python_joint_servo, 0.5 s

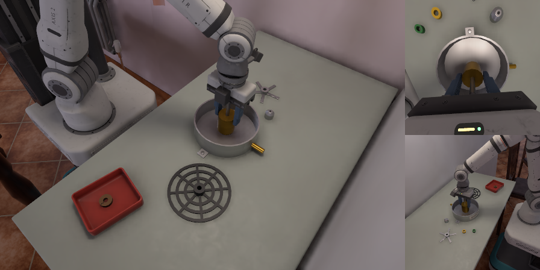R joints -28 13 115 0 52 116, 449 209 69, 0 -1 -100, 100 4 0, 49. Torso joints 363. Camera 719 -205 604, -40 47 -79, 75 66 1
arm.servo_j([-0.494, 0.233, 2.010, -0.007, 0.900, 2.027])
arm.gripper.move(0.049)
torso.move(0.363)

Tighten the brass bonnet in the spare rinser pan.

arm.servo_j([-0.495, 0.233, 2.015, -0.008, 0.890, 2.869])
arm.gripper.move(0.064)
